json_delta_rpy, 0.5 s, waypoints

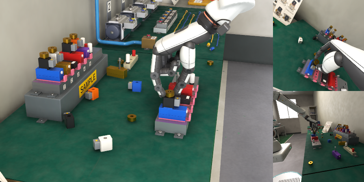R 499 273 117, 2 1 -100, 100 2 2, 4, tips 9 50 176, 35 86 178, 9 63 98, -14 59 88, -31 58 80. Base. Camera 350 1157 517, 24 -88 -41, -96 -27 2

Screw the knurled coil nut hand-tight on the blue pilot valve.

{"arm": {"position": {"x": -0.2, "y": 0.1, "z": 0.3}, "grip": 0.11, "thumb": {"thumb_x": 7.2, "thumb_y": -6.9, "thumb_z": 0.0}, "index": {"index_x": -8.2, "index_y": 5.8, "index_z": -0.1}, "middle": {"middle_x": 0.0, "middle_y": -0.1, "middle_z": -0.9}, "ring": {"ring_x": -0.1, "ring_y": -0.1, "ring_z": 0.1}, "little": {"little_x": 0.2, "little_y": 0.1, "little_z": -0.4}}, "base": {"forward": 0.1, "left": 0.0, "turn_left": 0.0}}
